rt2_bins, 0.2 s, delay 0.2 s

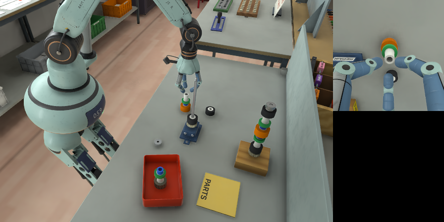R 414 148 116, 1 -1 -100, 48 88 0, 25, tips 0 -20 145, 18 10 145, -19 11 145. Base. Camera 621 -718 745, -25 72 -65, 94 33 1

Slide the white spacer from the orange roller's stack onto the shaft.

0 128 128 128 129 129 128 200 128 128 128 128 128 128 128 128 128 128 128 128
